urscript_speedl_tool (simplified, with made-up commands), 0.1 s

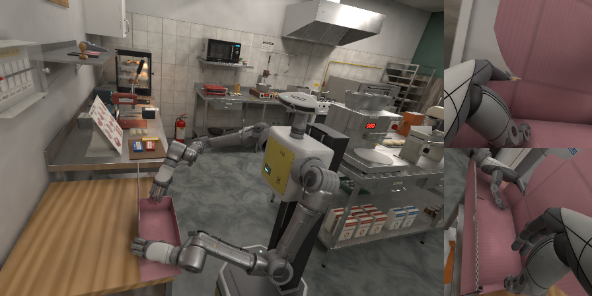R -199 686 916, -14 99 1, -27 -3 -96, 40, tips 14 23 134, 25 79 135, 7 79 135, -11 80 131. L -213 761 707, -60 47 65, 80 42 43, 43, tips 15 -28 132, 25 -88 136, 7 -86 135, -11 -80 131. Base. Camera 785, 5 40 91, 99 -13 0

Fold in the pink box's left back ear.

right: speedl(in_tool([0.011, 0.035, 0.004, 0.10, 0.11, 0.69]), a=5)
right: rq_move(146)
right: set_thumb([-0.003, -0.015, 0.000])
right: set_index([0.000, 0.000, 0.000])
right: set_middle([0.000, 0.000, 0.000])
right: set_ring([0.000, 0.000, 0.000])
left: speedl(in_tool([0.000, 0.000, 0.000, 0.00, 0.00, 0.00]), a=5)
left: rq_move(117)
left: set_thumb([0.000, 0.000, 0.000])
left: set_index([0.000, 0.000, 0.000])
left: set_middle([0.000, 0.000, 0.000])
left: set_ring([0.000, 0.000, 0.000])
set_base([0.000, 0.000, 0.00])
